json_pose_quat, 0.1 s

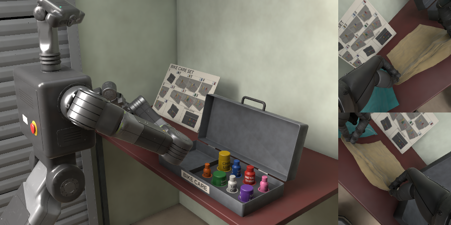R 436 54 63, 0 -2 -100, 97 25 0, 0, tips 15 38 125, 24 50 126, 7 52 126, -10 43 56, -22 42 51. L 451 263 63, -1 0 -100, -99 17 1, 0, tips 14 -40 125, 25 -47 125, 6 -49 125, -10 -43 56, -22 -42 51. Base. Camera -392 -1177 736, 56 76 -34, 80 -60 -2
{"right": {"position": [0.436, 0.054, 0.063], "rotation": [0.007, 0.613, 0.790, -0.007], "gripper": 0.000, "thumb": [0.015, 0.038, 0.125], "index": [0.024, 0.050, 0.126], "middle": [0.007, 0.052, 0.126], "ring": [-0.010, 0.043, 0.056], "little": [-0.022, 0.042, 0.051]}, "left": {"position": [0.451, 0.263, 0.063], "rotation": [0.002, 0.646, -0.764, -0.002], "gripper": 0.000, "thumb": [0.014, -0.040, 0.125], "index": [0.025, -0.047, 0.125], "middle": [0.006, -0.049, 0.125], "ring": [-0.010, -0.043, 0.056], "little": [-0.022, -0.042, 0.051]}, "base": [0.000, 0.000, 0.000]}

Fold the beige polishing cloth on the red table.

{"right": {"position": [0.448, 0.053, 0.075], "rotation": [0.007, 0.616, 0.787, -0.017], "thumb": [0.020, 0.076, 0.106], "index": [0.018, 0.032, 0.117], "middle": [0.004, 0.032, 0.114], "ring": [-0.010, 0.043, 0.055]}, "left": {"position": [0.462, 0.262, 0.074], "rotation": [0.012, 0.639, -0.769, -0.005], "thumb": [0.020, -0.075, 0.106], "index": [0.018, -0.031, 0.117], "middle": [0.004, -0.032, 0.115]}}
